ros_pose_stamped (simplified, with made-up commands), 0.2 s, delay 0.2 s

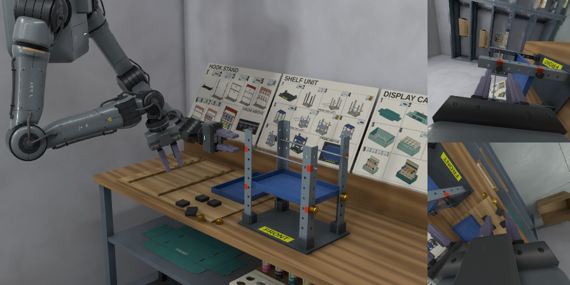R 371 -136 199, 31 3 -95, -91 -28 -31, 30. L 554 -72 248, 65 -76 1, 2 -1 -100, 34. Base. Camera 487 -1771 754, 0 96 -28, 100 -1 -1
right_pose: {position: {x: 0.3713, y: -0.1358, z: 0.1987}, orientation: {x: -0.792, y: 0.589, z: -0.119, w: 0.105}}
right_gripper: {position: 0.0299}
left_pose: {position: {x: 0.5539, y: -0.0716, z: 0.2475}, orientation: {x: -0.240, y: 0.660, z: -0.667, w: 0.250}}
left_gripper: {position: 0.0337}
base: {forward: 0.0000, left: 0.0000, turn_left: 0.000}

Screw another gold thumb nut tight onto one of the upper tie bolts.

right_pose: {position: {x: 0.3706, y: -0.1301, z: 0.1467}, orientation: {x: -0.903, y: 0.380, z: -0.173, w: 0.101}}
right_gripper: {position: 0.0349}
left_pose: {position: {x: 0.5537, y: -0.0719, z: 0.2474}, orientation: {x: -0.241, y: 0.660, z: -0.667, w: 0.250}}
base: {forward: 0.0001, left: 0.0000, turn_left: 0.000}
